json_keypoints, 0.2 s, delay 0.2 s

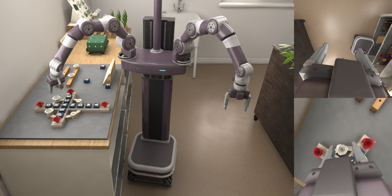R 335 -594 118, -24 -36 -90, -81 58 -1, 56. L 398 503 160, 0 0 -100, 0 -100 0, 94. Base. Camera 1554 223 932, -82 -15 -55, -18 98 0
{"right": {"points": [363.6, -551.7, 226.2, 365.8, -616.5, 118.2, 303.8, -572.2, 117.3]}, "left": {"points": [398.5, 503.0, 279.8, 398.3, 445.9, 159.9, 398.2, 559.9, 159.8]}, "base": [0.0, 0.0, 0.000]}

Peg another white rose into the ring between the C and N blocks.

{"right": {"points": [272.2, -570.0, 236.4, 266.8, -633.2, 127.6, 210.5, -581.7, 127.3]}, "left": {"points": [398.2, 502.6, 280.1, 398.0, 445.5, 160.2, 398.0, 559.5, 160.1]}}
